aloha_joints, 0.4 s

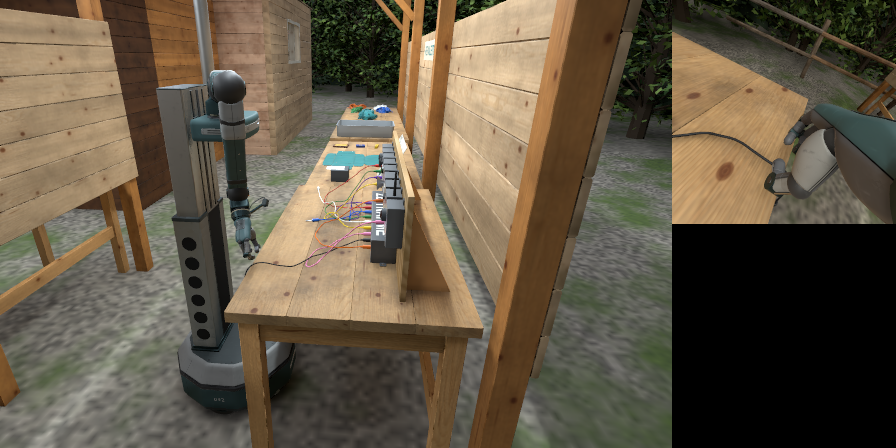R joints 67 80 118 -59 31, 248 -361 880, 34 0 -94, -2 -100 0, 15, tips 18 26 106, 17 68 108, 6 44 74. Torso joints 915. Base. Camera 622 -1512 1509, -8 92 -39, 100 9 1
[1.165, 1.398, 2.054, -1.028, 0.545, 0.16, 0.018, 0.026, 0.106, 0.017, 0.068, 0.108, 0.006, 0.044, 0.074, 0.915, 0.000, 0.000, 0.000]

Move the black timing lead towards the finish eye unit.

[1.113, 1.442, 1.980, -0.999, 0.545, 0.10, 0.018, 0.029, 0.105, 0.017, 0.066, 0.107, 0.005, 0.044, 0.074, 0.915, 0.000, 0.000, 0.000]
